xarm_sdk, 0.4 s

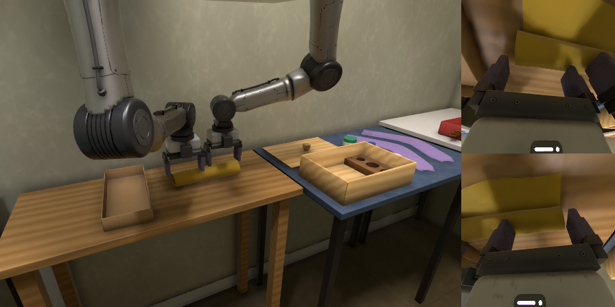R 247 -79 810, 0 1 -100, -4 -100 -1, 94. L 222 60 813, 0 0 -100, -3 -100 0, 94. Base. Camera -525 254 1203, 83 -39 -41, -43 -91 0
right.set_servo_cartesian([246.6, -79.3, 810.4, -179.6, 0.0, -2.1])
right.set_gripper_position(849)
left.set_servo_cartesian([221.9, 59.9, 813.0, 179.8, -0.2, -1.7])
left.set_gripper_position(850)
base.move(0.0, 0.0, 0.0)

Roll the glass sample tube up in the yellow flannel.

right.set_servo_cartesian([248.3, -80.3, 810.3, -180.1, -0.1, -2.1])
left.set_servo_cartesian([221.3, 60.4, 810.9, 179.7, -0.1, -1.7])
base.move(0.0, -0.1, 0.0)
